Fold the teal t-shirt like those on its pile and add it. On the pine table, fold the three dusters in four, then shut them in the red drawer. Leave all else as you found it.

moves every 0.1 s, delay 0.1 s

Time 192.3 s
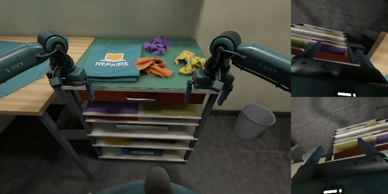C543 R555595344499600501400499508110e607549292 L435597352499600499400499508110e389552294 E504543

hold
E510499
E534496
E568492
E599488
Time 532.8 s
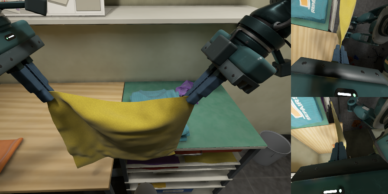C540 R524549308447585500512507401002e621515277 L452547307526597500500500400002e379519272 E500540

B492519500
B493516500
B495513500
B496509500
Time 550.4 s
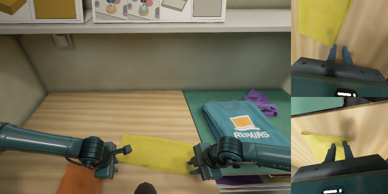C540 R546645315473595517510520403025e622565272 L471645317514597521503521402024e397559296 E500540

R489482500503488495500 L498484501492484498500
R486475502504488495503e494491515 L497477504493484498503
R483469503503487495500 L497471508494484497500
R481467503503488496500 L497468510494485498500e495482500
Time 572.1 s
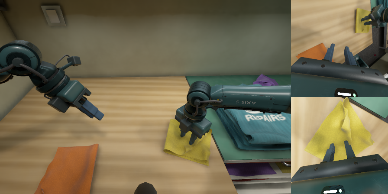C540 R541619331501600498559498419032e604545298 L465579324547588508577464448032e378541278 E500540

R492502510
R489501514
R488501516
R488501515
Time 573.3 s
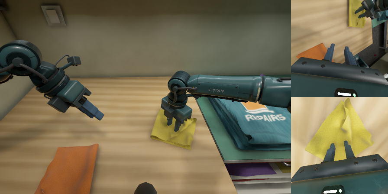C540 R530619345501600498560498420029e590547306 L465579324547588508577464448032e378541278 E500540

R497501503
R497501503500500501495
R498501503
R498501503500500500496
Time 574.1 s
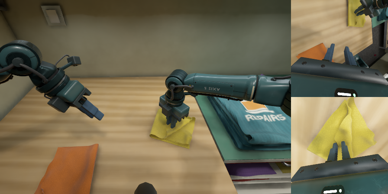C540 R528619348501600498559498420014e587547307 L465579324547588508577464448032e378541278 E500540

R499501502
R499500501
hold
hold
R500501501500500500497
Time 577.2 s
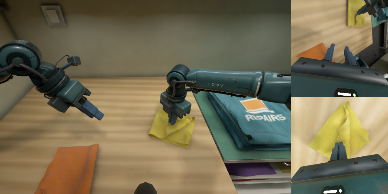C540 R529614347501600498560498420003e589545307 L465579324547588508577464448032e378541278 E500540

R500499500
hold
hold
R501498498502500501500
R502495496503500502500
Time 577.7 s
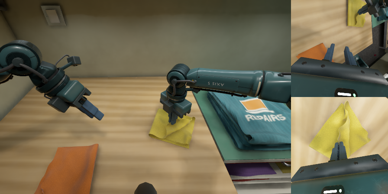C540 R529614347501600498560498420003e589545307 L465579324547588508577464448032e378541278 E500540

R504492493505501503500
R505490490508502504500e521490490
R506490488509502505500e524491487
R506493488509502505500
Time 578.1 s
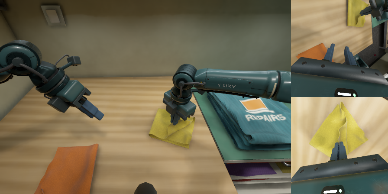C540 R530610344497600507558507419003e596542304 L465579324547588508577464448032e378541278 E500540

R506497487509502505500
R507500486509503506500
R507503485509503506500
R507504485509503506500
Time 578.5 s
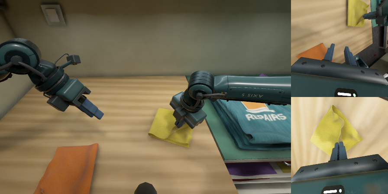C540 R533607338489597521554524419003e606541297 L465578324547588508577464448032e378541278 E500540

R507504486509504506500
R506504488508504506500
R505505488506503505500
R505506489504502504500
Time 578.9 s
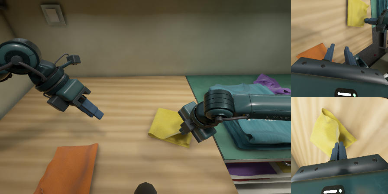C540 R536609332482592535546539421003e615544288 L465578324547588508577464448032e378541278 E500540

R505508490503501503500
R505509491503502502500
R504511492503502502500
R504511493503501503500
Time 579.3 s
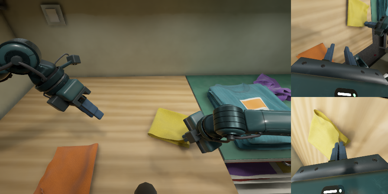C540 R538612327479589541542546422003e619547283 L465578324547588508577464448032e378541278 E500540

R503509495503501502500
R501505497
R500503499
R500501500
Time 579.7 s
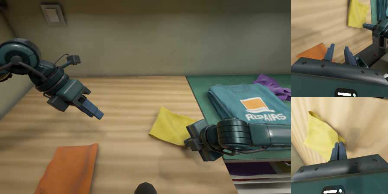C540 R539616325478587545539550423003e621550280 L465578324547588508577464448032e378541278 E500540

R500500500
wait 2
R499500501
R498499503499501500500
R498499504497501500500
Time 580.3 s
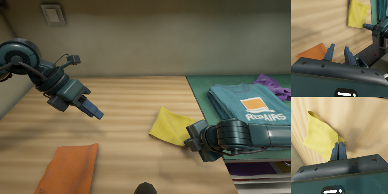C540 R539616325478587545540550423003e621550280 L465578324547588508577464448032e378541278 E500540

R499499503496500499510
R500499502496500498506
R500499500497500498510e495494506
R500499499497500498500
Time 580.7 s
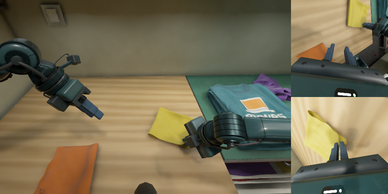C540 R539616326479589540540545420007e619549283 L465578324547588508577464448032e378541278 E500540

R501500499496500498509
R501500499494500497500
R501500499493500496500
R502500497490500495500
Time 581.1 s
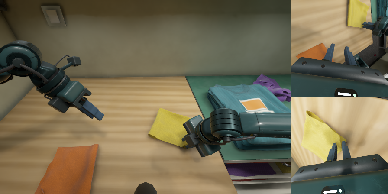C540 R539617326482592534541538417016e617548285 L465579324547588508577464448032e378541278 E500540

R503501494487500493500
R504502492485500492500
R504503491486500493500
R505503491489500494500
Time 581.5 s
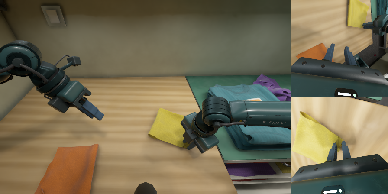C540 R540617323492598516544518412016e613546290 L465579324547588508577464448032e378541278 E500540

R506502490492500496500
R506502488496500498500
R506500488499500499504
R504495491501498500500
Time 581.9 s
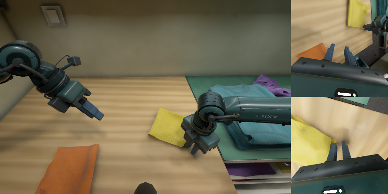C540 R543618319498600504545504411016e612546292 L465579324547588508577464448032e378541278 E500540

R503488495502495500506e506491495
R501477498503493500500e505486496
R500469499503491500503e506485495
R501469499503489500500e506485494 Le499499500
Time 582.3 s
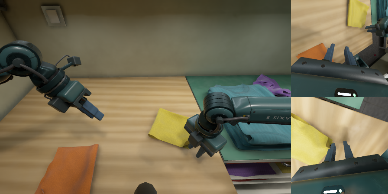C540 R544613316497600506551507414026e614543289 L465579324547588508577464448032e378541278 E500540

R502473499503487499500
R502477498504485498500
R502478499504484498500
R502478498504484497500
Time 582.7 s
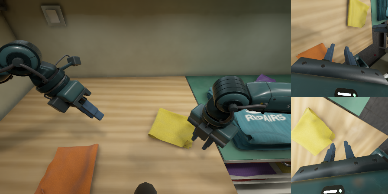C540 R544600315497599512567511426029e616537287 L465579324547588508577464448032e378541278 E500540

R502479498504484497503
R503480499504483497500
R503481498504483498500
R503483498504484498500
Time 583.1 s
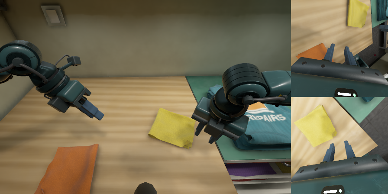C540 R546591315498598518584511447032e618533284 L465579324547588508577464448032e378541278 E500540

R503483499504484497500
R503485498504483497500
R503486498504484498500
R503491498502489499500
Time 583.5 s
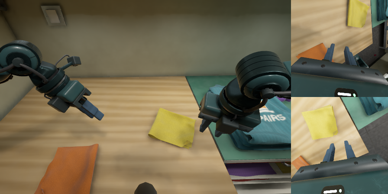C540 R547583314497597523595510471032e621530281 L465579324547588508577464448032e378541278 E500540

R501495499501493499500e502495496
hold
R500499500
hold
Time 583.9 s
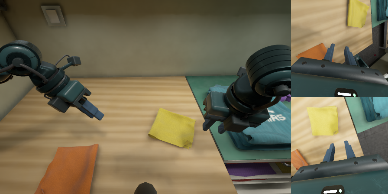C540 R548580313495597526598509483032e622529278 L465579324547588508577464448032e378541278 E500540

hold
B499499500
B496496500
B491490500
B485484500
